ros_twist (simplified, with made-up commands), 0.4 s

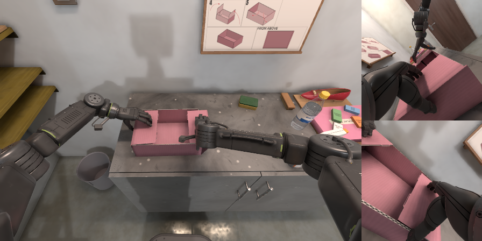R 522 -58 883, 11 0 -99, 99 -1 11, 81, tips 15 -31 89, 17 110 90, 3 111 90, -11 111 87, -26 105 70. L 546 184 896, 3 -38 -93, -6 92 -38, 74, tips 13 4 104, 18 -82 105, 3 -83 105, -10 -83 102, -24 -83 88. Base. Head 2 51. Camera 124 3 1467, 63 2 -78, 3 -100 0

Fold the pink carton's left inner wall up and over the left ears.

right_twist: {linear: {x: -0.001, y: -0.001, z: 0.001}, angular: {x: 0.00, y: 0.00, z: 0.00}}
right_gripper: {position: 0.081}
right_thumb: {thumb_x: 0.000, thumb_y: 0.000, thumb_z: 0.000}
right_index: {index_x: 0.000, index_y: 0.000, index_z: 0.000}
right_middle: {middle_x: 0.000, middle_y: 0.000, middle_z: 0.000}
right_ring: {ring_x: 0.000, ring_y: 0.000, ring_z: 0.000}
right_little: {little_x: 0.000, little_y: 0.000, little_z: 0.000}
left_twist: {linear: {x: -0.011, y: 0.010, z: -0.067}, angular: {x: 0.24, y: 0.02, z: 0.00}}
left_gripper: {position: 0.055}
left_thumb: {thumb_x: -0.001, thumb_y: 0.003, thumb_z: 0.000}
left_index: {index_x: -0.001, index_y: 0.040, index_z: 0.000}
left_middle: {middle_x: 0.000, middle_y: 0.032, middle_z: -0.001}
left_ring: {ring_x: 0.000, ring_y: 0.043, ring_z: 0.000}
left_little: {little_x: 0.000, little_y: 0.031, little_z: 0.007}
cmd_vel: {linear: {x: 0.000, y: 0.000}, angular: {z: -0.002}}
head: {pan: 0.00, tilt: 0.00}
